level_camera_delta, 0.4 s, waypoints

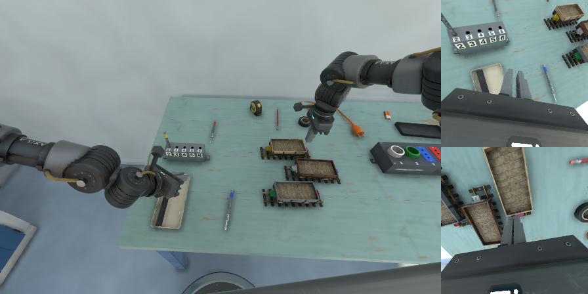R 350 552 509, -2 100 -4, 6 4 100, 1. L -124 538 327, 42 71 57, 82 -4 -57, 9. Base. Head -6 50. Camera 1484, 0 76 64, 100 0 0

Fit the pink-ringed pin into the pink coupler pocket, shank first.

R519512510504496498503 L499500500500500500501 B500500500
